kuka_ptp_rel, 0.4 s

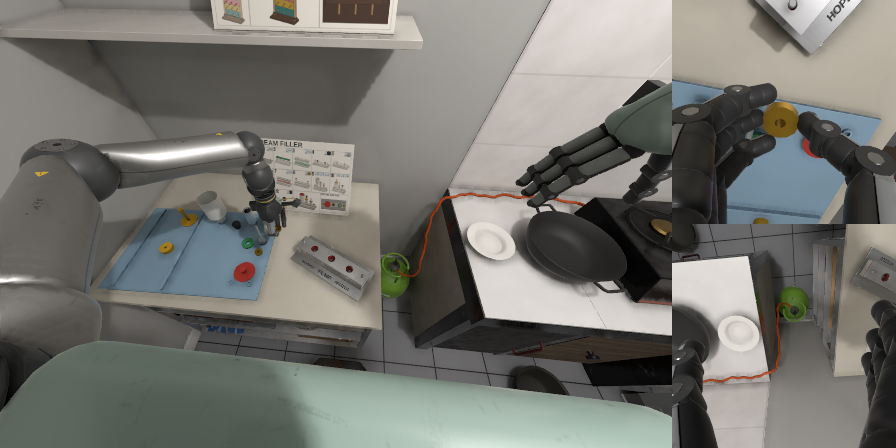R joints 170 46 -146 116 -84 46 46, 409 -343 1360, 0 0 -100, 0 100 0, 126, tips 0 -75 145, 23 74 147, 0 74 147, -23 74 147. L joints 86 40 -103 88 -74 -3 147, 554 255 981, 0 0 -100, -99 -16 0, 25, tips 0 19 144, 23 -15 145, 0 -23 147, -23 -13 144. Torso joints 886. Base. Camera 129 7 1604, 60 6 -80, 10 -99 0

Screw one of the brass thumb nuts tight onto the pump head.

R: PTP_REL {A1 -0.12, A2 0.10, A3 0.12, A4 0.32, A5 0.21, A6 -0.17, A7 0.43}
L: PTP_REL {A1 -2.90, A2 -9.52, A3 1.09, A4 -4.58, A5 0.51, A6 -1.90, A7 12.31}
L: GRIP(10.0)
SET_torso({t1 1.9})
